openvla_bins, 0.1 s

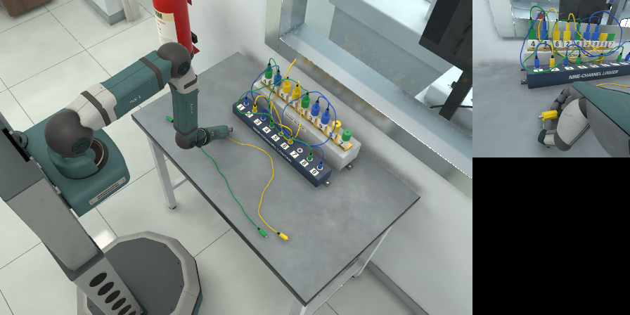R -71 -105 1682, -4 -7 100, 100 -8 4, 11, tips 17 28 107, 17 66 108, 6 43 75. Base. Camera 2125, -1 -57 -82

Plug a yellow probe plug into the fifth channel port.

128 128 128 128 128 128 29 128 128 128 128 128 128 128 128 128 128 128 128
